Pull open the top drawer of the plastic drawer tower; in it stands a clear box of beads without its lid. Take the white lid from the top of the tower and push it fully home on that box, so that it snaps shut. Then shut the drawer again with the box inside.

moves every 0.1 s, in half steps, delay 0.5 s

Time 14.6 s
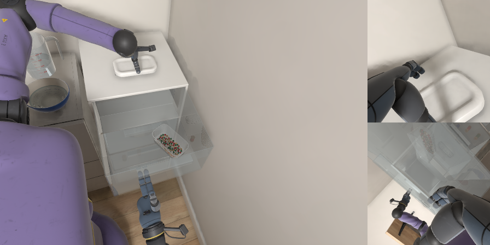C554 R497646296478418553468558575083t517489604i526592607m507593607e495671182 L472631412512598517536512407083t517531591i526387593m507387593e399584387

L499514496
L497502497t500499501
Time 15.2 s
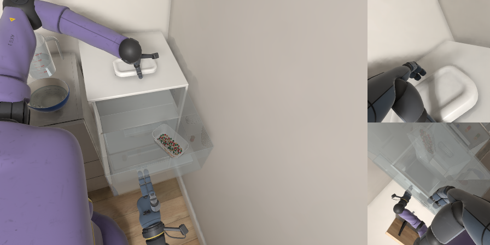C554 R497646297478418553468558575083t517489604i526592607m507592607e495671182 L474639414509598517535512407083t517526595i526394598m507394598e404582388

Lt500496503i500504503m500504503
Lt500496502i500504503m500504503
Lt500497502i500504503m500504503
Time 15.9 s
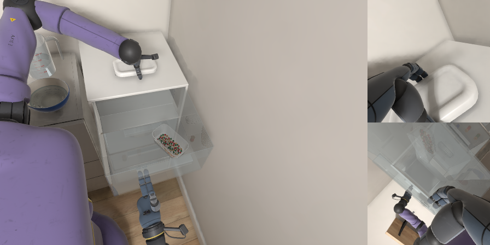C554 R497646297478418553468558575083t517489604i526592607m507592607e495671182 L474639414509598517535512407083t517521599i526401603m507401603e403582388

Lt500489504i500511502m500505501
Ri500497501 Lt500490504i500511503m500506502
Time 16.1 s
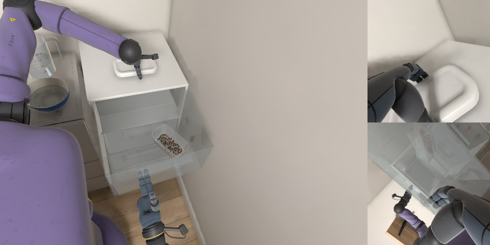C554 R497646297478418553468558575083t517489604i526592607m507592607e495671182 L474639414509598517535512407083t517520600i526402604m507402604e403582388

Rm500497501 Lt500490503i500512503m500507502
L499484496
L498470494
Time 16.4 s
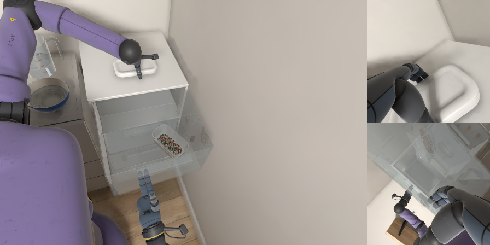C554 R497646297478418553468558575083t517489604i526592606m507592606e495671182 L474639414509598517535512407083t517517601i526404604m507404604e403582388

Rm500496502 L502462487t499493502i500513503m500508502
Ri500497502 L505464480
L504476484
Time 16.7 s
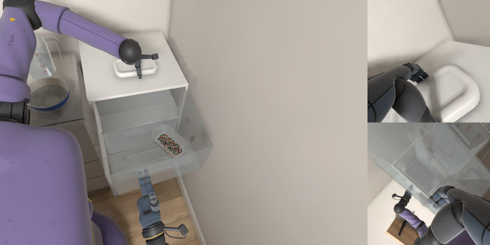C554 R497646297478418553468558575083t517489604i526592606m507592606e495671182 L474639414509598517535512407083t517515601i526405604m507405604e403582388

hold
Ri500496501
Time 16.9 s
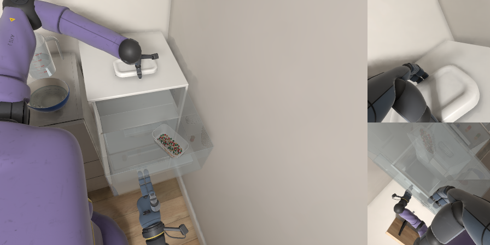C554 R497646297478418553468558575083t517489604i526592606m507592606e495671182 L474638413509598516535512407083t517514602i526404604m507404604e403582388

hold
L500496494500502500500
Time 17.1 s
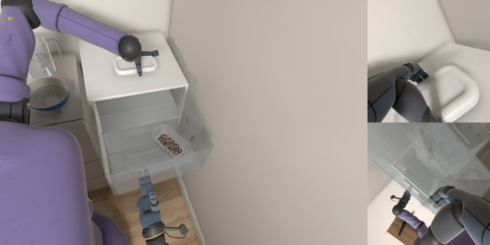C554 R497646297478418553468558575083t517489604i526592606m507592606e495671182 L474634412509598516535512407083t517514602i526404604m507404604e404580387

L513496480502512499500
L525494464503524497500
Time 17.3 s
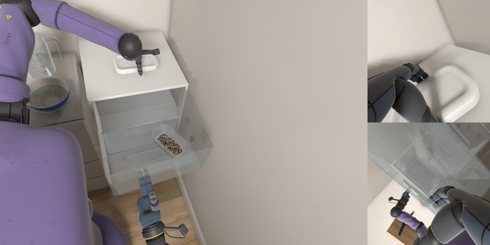C554 R497646297478418553468558575083t517489604i526592607m507592607e495671182 L475632411509598517535512407083t517514602i526404604m507404604e404579387

Rm500496500 L534492453505532496500
Ri500497500 L539492447505536496500
L540494445505538496500
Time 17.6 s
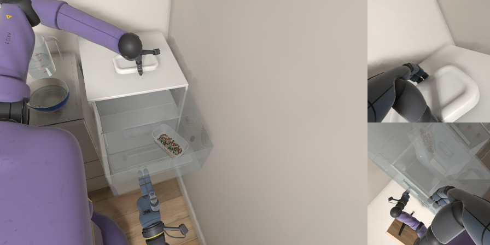C554 R497646297478418553468558575083t517489604i526592607m507592607e495671182 L475632411509598516535512407083t517514602i526404604m507404604e404579387

L542494442505538495500t498494502i500514503
Rm500497501 L545494437503538495500
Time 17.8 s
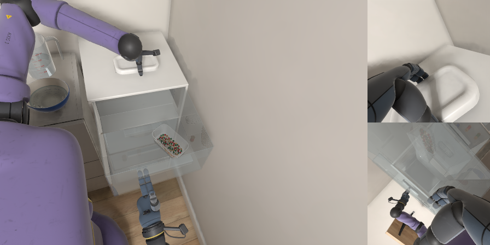C554 R497646297478418553468558575083t517489604i526592607m507592607e495671182 L477632408510598517530513405083t517514602i526404604m507404604e404578387

L547496431503538497500
L551498423505538496500
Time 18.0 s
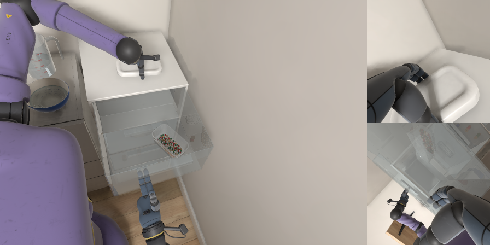C554 R497646297478418553468558575083t517489604i526592607m507592607e495671182 L480632405513598517521514403083t517514602i526404604m507404604e405578387

L554498414505536495500
Ri500497501 L555500407505534495500
